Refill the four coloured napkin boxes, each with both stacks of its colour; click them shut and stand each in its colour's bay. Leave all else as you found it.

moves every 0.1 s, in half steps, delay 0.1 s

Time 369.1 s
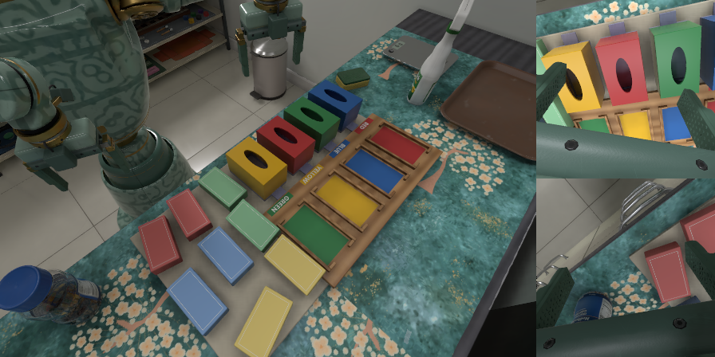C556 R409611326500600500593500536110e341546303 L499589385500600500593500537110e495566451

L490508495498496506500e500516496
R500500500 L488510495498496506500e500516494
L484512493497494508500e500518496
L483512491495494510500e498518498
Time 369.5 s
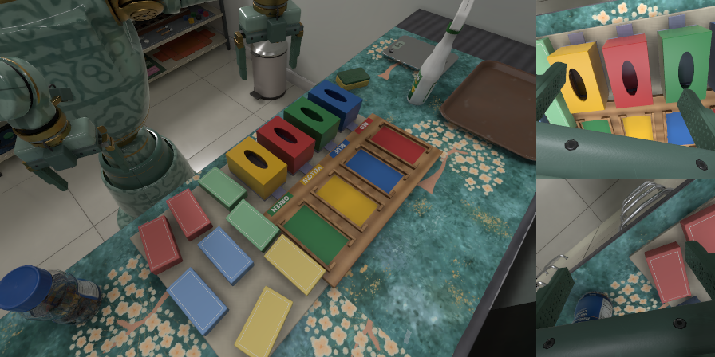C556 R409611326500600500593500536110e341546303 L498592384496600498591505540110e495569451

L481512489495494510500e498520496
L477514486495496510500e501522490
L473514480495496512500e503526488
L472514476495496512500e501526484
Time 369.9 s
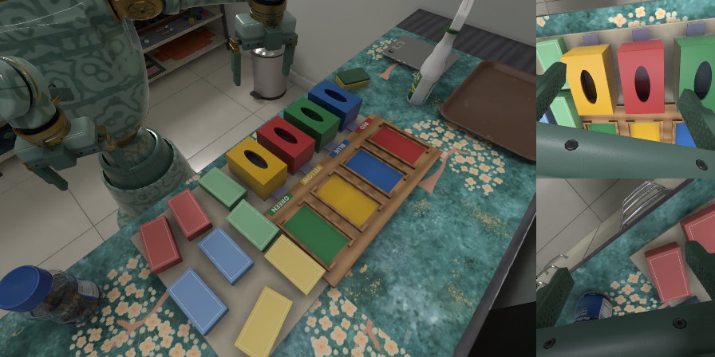C556 R409610326500600500593500536110e341546303 L494594382489599494589512544110e495573449

L468512474495496512500e501528482
L464510473493498514500e501530478
L462510469495500514500e504530474
L458508463495500514500e506522468
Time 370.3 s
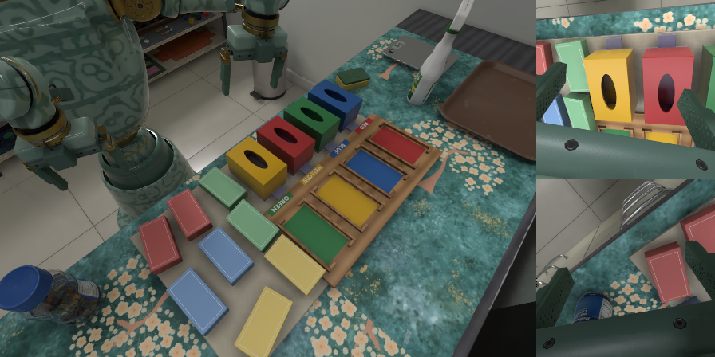C556 R409610326500600500593500536110e341546303 L487597377481598491587521545110e496579445

L455504461495502512500e506522464
L452500463495504512500e505524458
L449498460495504510500e505520454
L447496460497506510500e507512452
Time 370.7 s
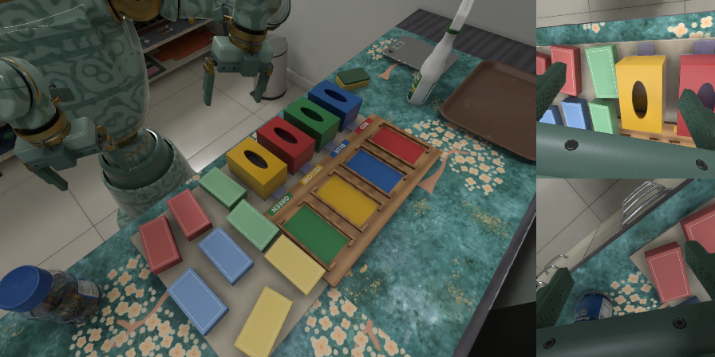C556 R409610326500600500593500536110e341546303 L478599369471595488585531544110e497583437

L447492460497508508500e507508448
L446488462498508506500e508500446
L446486466498508504500e508494446
L446486470500510502500e508488446
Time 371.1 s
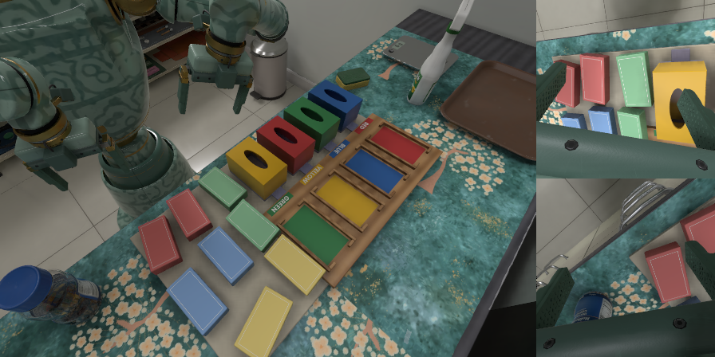C556 R409611326500600500593500536110e341546303 L465598359464593488585537538110e499585425

L448486472500510500500e506482446
L451484477500508496500e505476448
L453484481502508494500e505470450
L457486485502506494500e503466454
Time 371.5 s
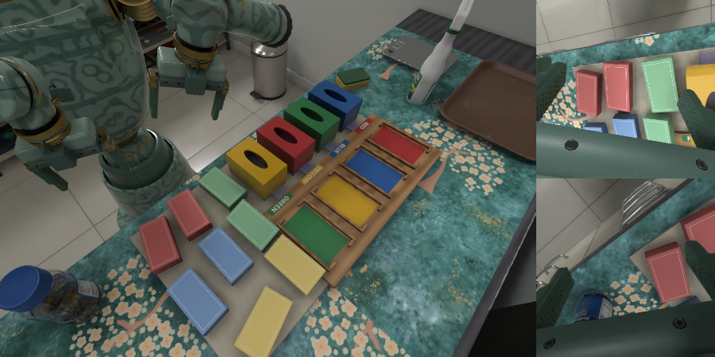C556 R409611326500600500593500536110e341546303 L453595353465593492588536532110e500580413

L463488487503506492500e503462460
L468488492503506490500e502458464
L474488494503502488500e500454466
L478492497503500486500e500454472
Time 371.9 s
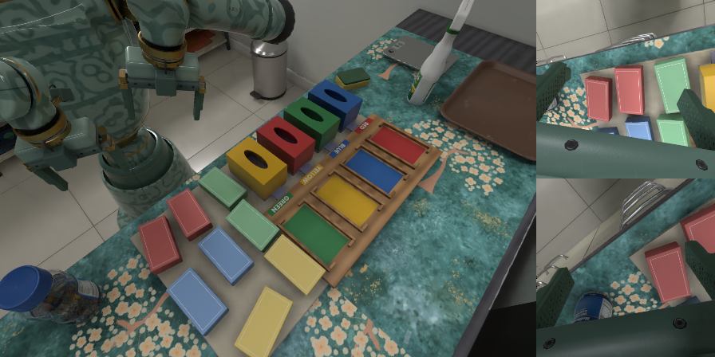C556 R409611326500600500593500536110e341546303 L445592350471596496591529529110e501572404

L484492499503500486500e498454476
L490492499503500486500e497452482
L492494501503498486500e495452484
L496496502503498486500e495454488
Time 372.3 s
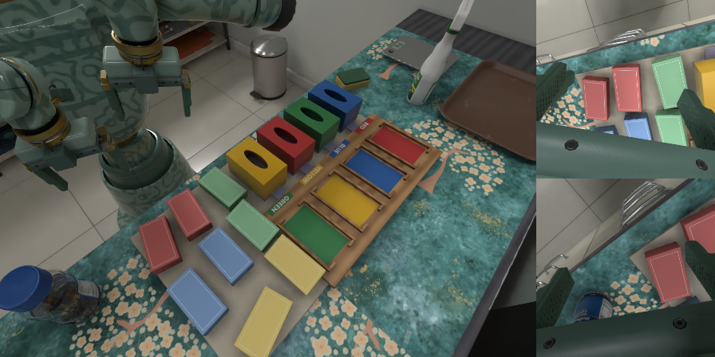C556 R409610326500600500593500536110e341546303 L441591349482598498594518530110e500561398

L500496502501498488500e494458494
L502494502501496488500
L502496504501496490500e494470496
L502496502501496490500
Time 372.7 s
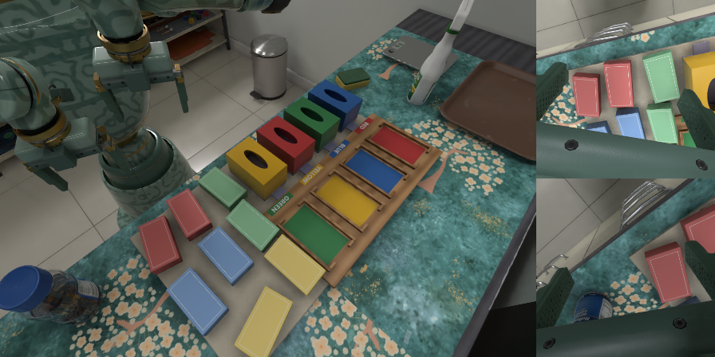C556 R409611326500600500593500536110e341546303 L441590349492600499594508532110e499552396

L504496502501496492500e496470502
L504498502500496494500
L504498502500498494500
L502498502500498496500
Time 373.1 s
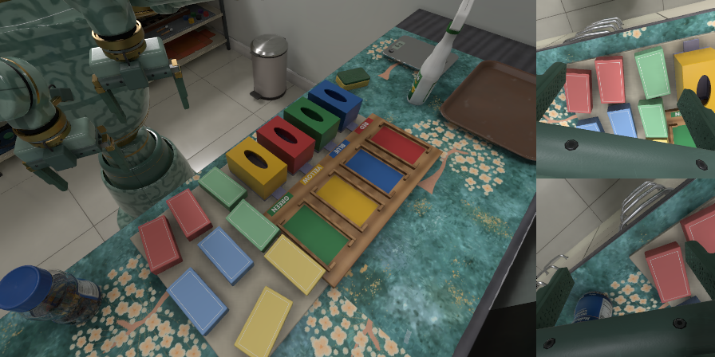C556 R409610326500600500593500536110e341546303 L442589350497600500594502535110e498546396

Le500488502
L500498502
hold
hold
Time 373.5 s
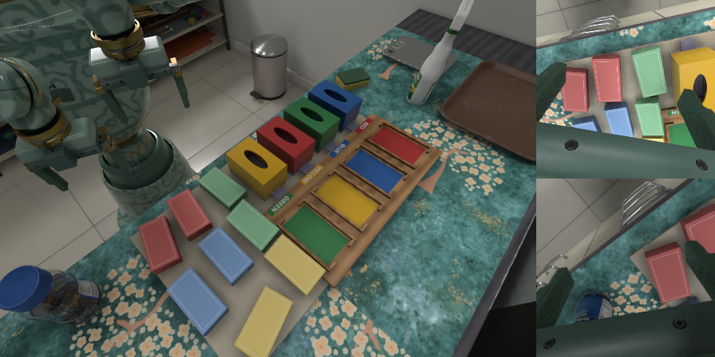C556 R409611326500600500593500536110e341546303 L442589350500600500593500536110e498545396

hold
Re500492502
Re502476506
Re501470508
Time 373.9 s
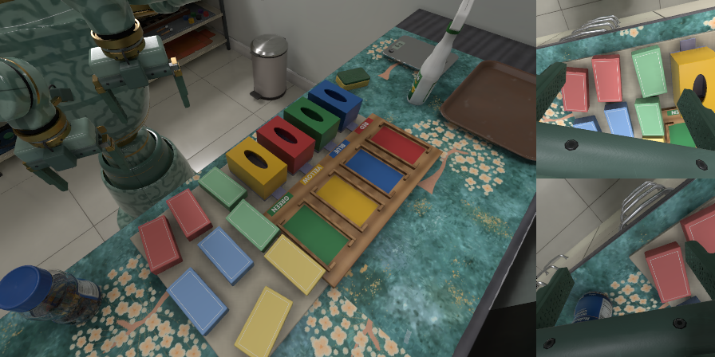C556 R409611326500600500593500536110e341546303 L442589350500600500593500536110e498545396

hold
hold
hold
B500501501
B503503505
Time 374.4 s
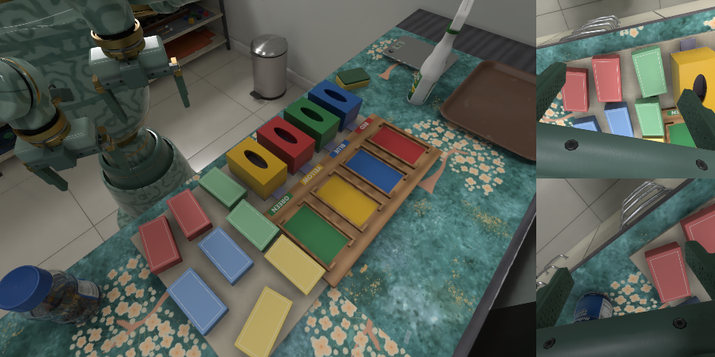C556 R409611326500600500593500536110e341542304 L442589350500600500593500536110e498545396

B506507511
B510513518
B513518525
L504500502500500500500 B516521531
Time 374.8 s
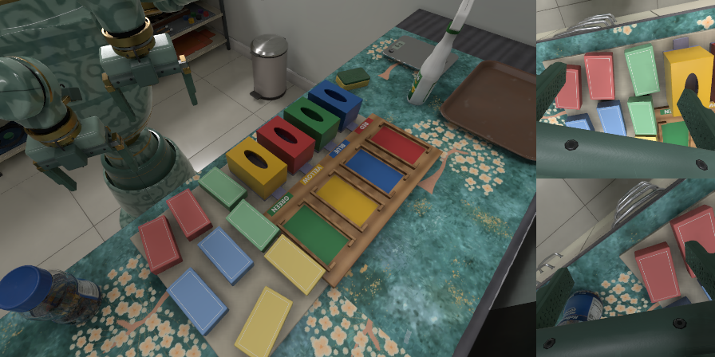C556 R416610327500600500592500539110e348542303 L448589351500600500592500539110e502545399

B518524535
B520527539
B522529542
B523531544
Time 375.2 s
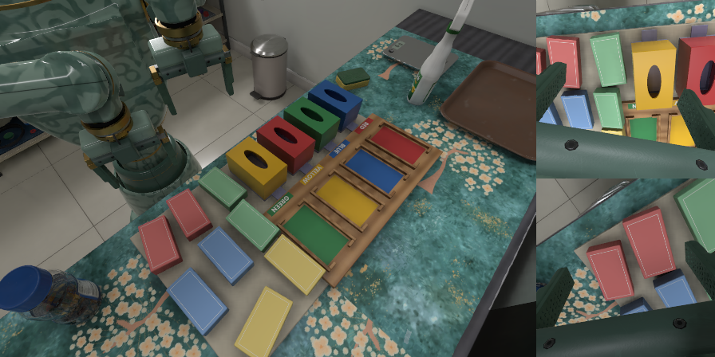C556 R438611330500600500587500549110e373542299 L467589358500600500588500548110e516544411

L500500500 B523532545
B522531544
B521529542
B520527539
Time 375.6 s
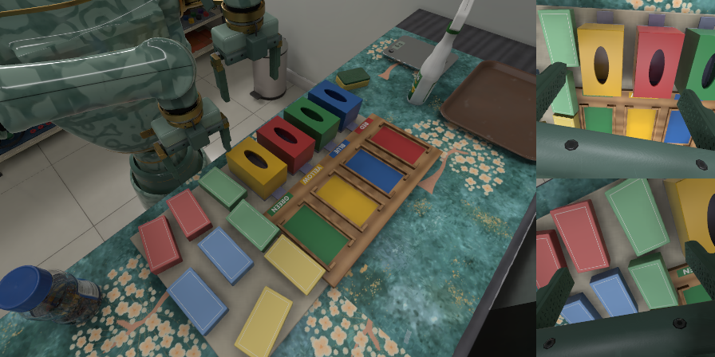C556 R466611337500600500580500560110e406542298 L491589369500600500580500560110e532544428

B518524536
B516521531
B513517524
B510513518
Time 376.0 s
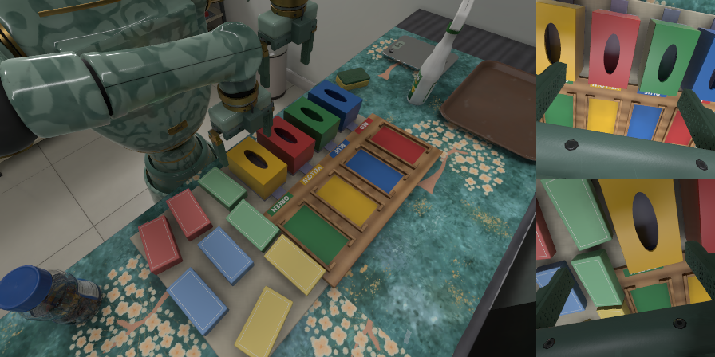C556 R487611346500600500573500569110e432542300 L509589381500600500573500568110e543545444

B506508512
hold
hold
hold
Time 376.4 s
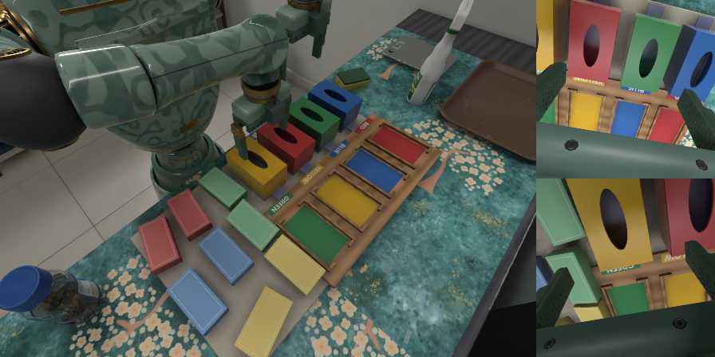C556 R495611350500600500570500571110e441542302 L515589385500600500570500571110e546545450

hold
hold
hold
hold
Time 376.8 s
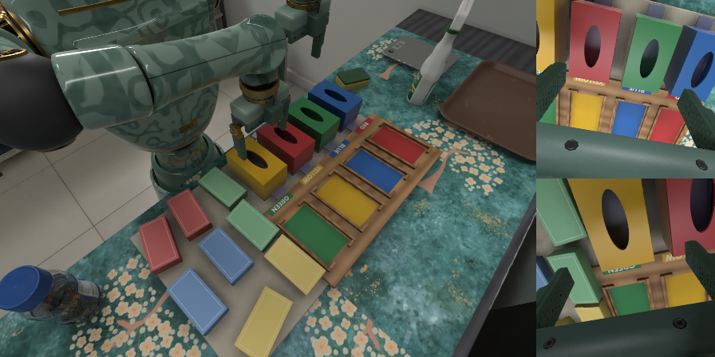C556 R494611350500600500570500571110e441542302 L515589385500600500570500571110e546544449

R493504485498536500485
R490512469496572500500
R487514461494588502500
R485514461494590502500
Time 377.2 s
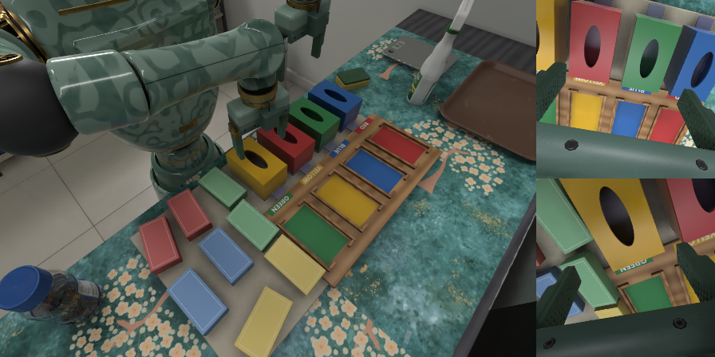C556 R493612346500600499587501550095e439543300 L514589385500600500570500571110e546544449

R486516463494592500500
R487516461494592500500 L496502498500500500489
R485516461494592502500 L487514487
R486518463494592502500 L474530474
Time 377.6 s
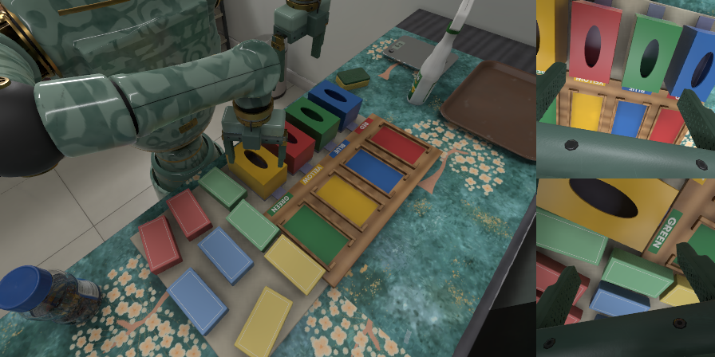C556 R490615339497600496600502491095e436546295 L514589385500600500570500571110e546545449

R486518463494592500500 L461546461
R486518463494592500500 L453558453
R486518465496592504500e485534483 L447562448
R488518467500590506500e483534483 L447562446
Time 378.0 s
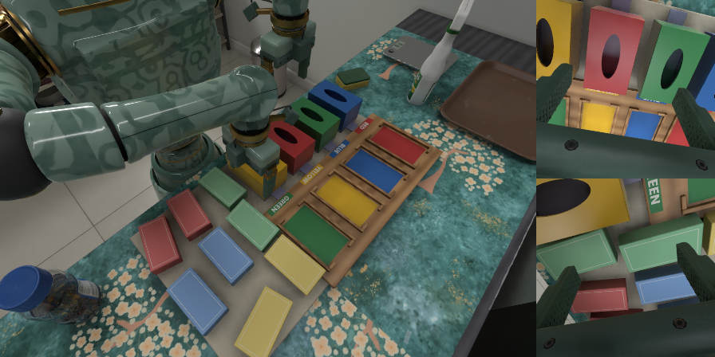C556 R487619329492600495563501422095e432550291 L507599377500600500570500571099e547548436

R488518469501590508500e481532483 L447562446
R486518471503592510500 L447562446498498500500
R488520471505592510500 L447564448
R490520471505590510500 L449560448e475548426
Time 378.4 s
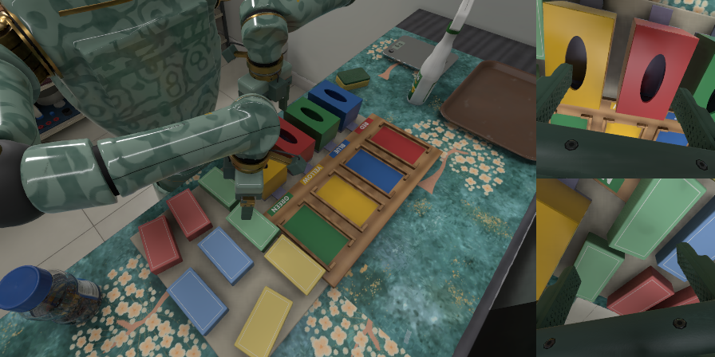C556 R485623323486599503506504400095e428558288 L496611366500600501570499571099e545555417

R490520473505590510500 L459548459e476544442
R492520473505590510500 L470534472
R494520472505590510500 L485516485
R494520474505590510500 L494504496
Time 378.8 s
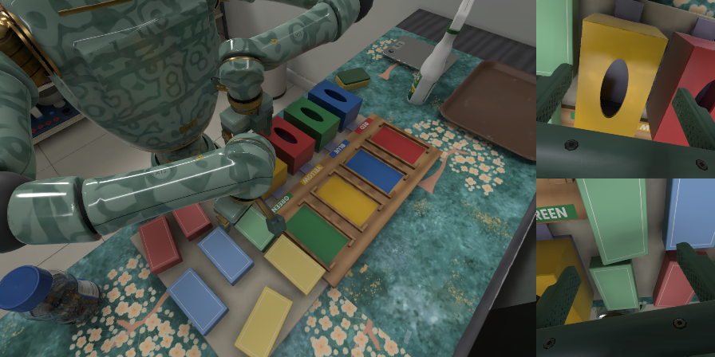C556 R483628316486597520433505426095e421567284 L486624356500600500570500572099e540564404

R494518476503582510500
R495516478503570508500
R499510488502540504500
R500502496500512502500
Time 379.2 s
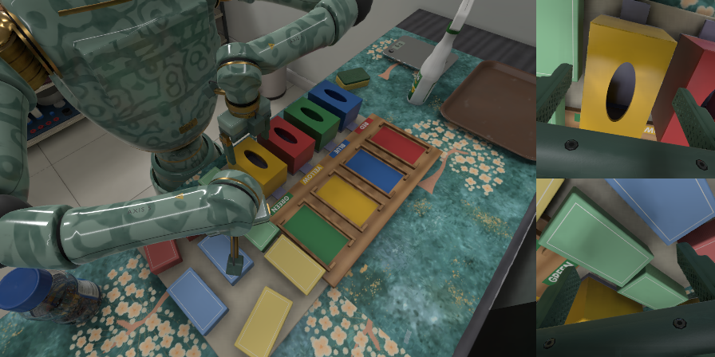C556 R482632310494595530402501479095e413574281 L485625355500600500570500572099e539564403

hold
hold
R498500502
R498500502500500500500
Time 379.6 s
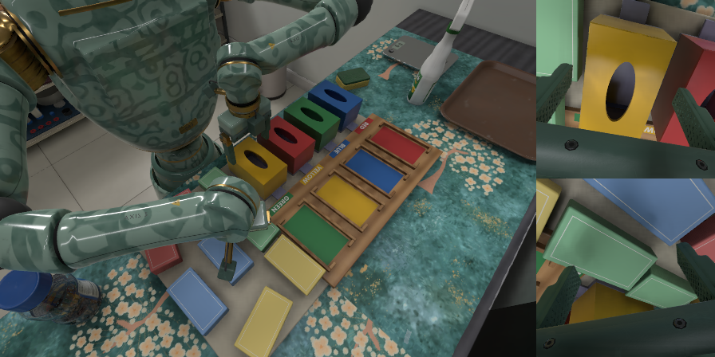C556 R482633309495595530401500484095e413575281 L485625355500600500570500572099e539564403

L506502494
L519508483
L521522479500498500500
L513536485
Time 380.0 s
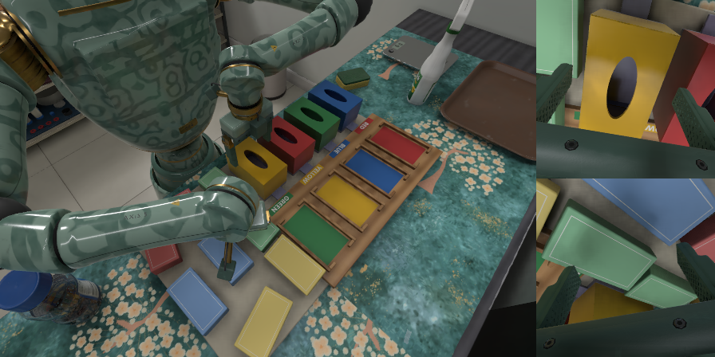C556 R482633309495595530401500484095e413575281 L487626353500600500570500572099e539565403

L507542492
L502538498
L500526500500500500500
L498512502
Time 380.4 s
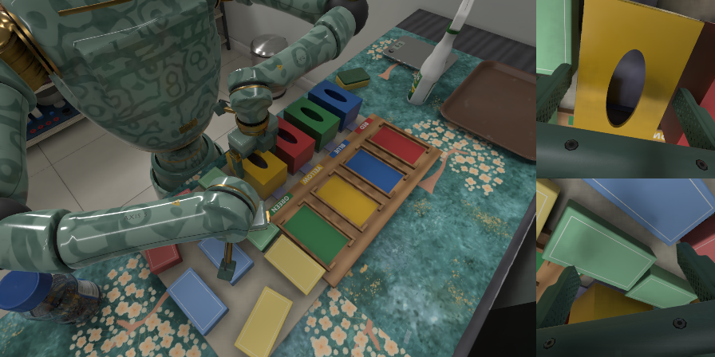C556 R482633309495595530401500484095e413575281 L490634351500600500569500572099e539571403

hold
hold
L500498500500500500476
hold
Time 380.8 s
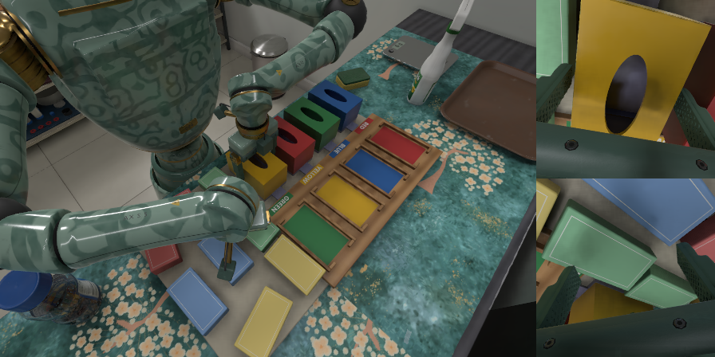C556 R482633309495595530401500484095e413575281 L489636351500600500569500572099e539572403

hold
hold
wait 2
L498500502500500500490
R502498504500500500460
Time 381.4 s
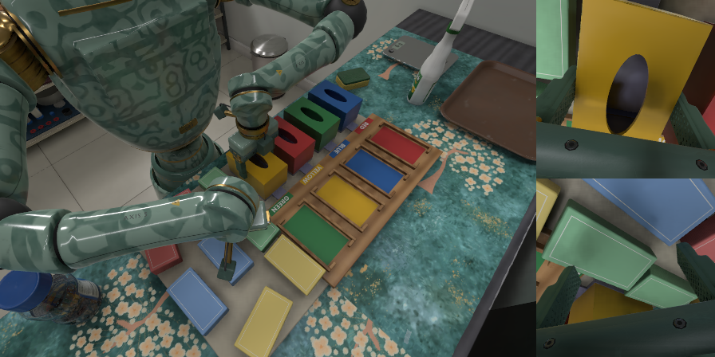C556 R482633309495595530401500484095e413575281 L490636351500600500569500572082e539572403

R517498521506496500460
R533498540512490501460
R550502560518484501460
R561504574522482499460
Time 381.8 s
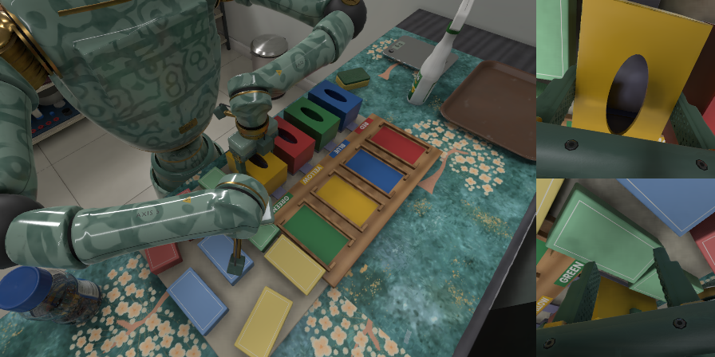C556 R486633314493594535402500481050e417576283 L489636351500600501569500572082e539572403

R567510579522480499479
R565518577522480499500
R557526570522482499500 L500500500
R546530561518486501500
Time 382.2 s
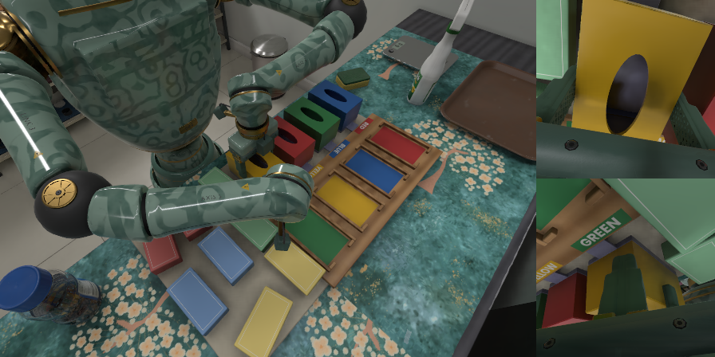C556 R498635328487587547405503468000e435579295 L489636351500600501569500572082e539572403

R523532542510492501500
R505532522504496498500
R497526510
R498518504 L500498500
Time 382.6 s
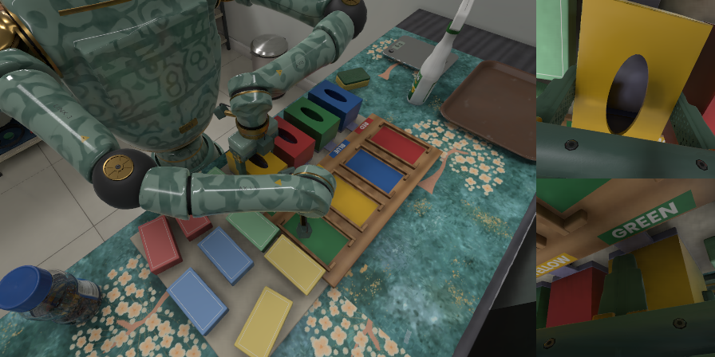C556 R506642340482581555409507460000e444583307 L489636351500600501569500572082e539572403

R498510500 L500490500
L500482500
L498478500
L498480502
